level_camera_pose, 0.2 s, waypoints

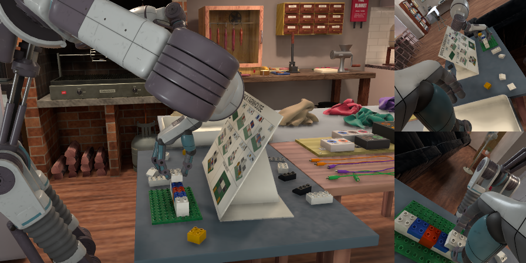R -68 366 936, 0 100 0, -99 0 -15, 25, tips 21 34 153, 34 79 155, 8 80 154. L -65 117 1541, 0 100 1, -43 0 90, 46, tips 21 -25 153, 33 -91 155, 9 -91 154. Base. Camera 1224, 0 26 97, 100 2 0
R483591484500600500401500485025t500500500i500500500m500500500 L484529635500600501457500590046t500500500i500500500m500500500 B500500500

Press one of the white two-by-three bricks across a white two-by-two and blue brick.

R483592484501600500401501485011t503528491i498485495m499487495 L484529635500600500457500590046
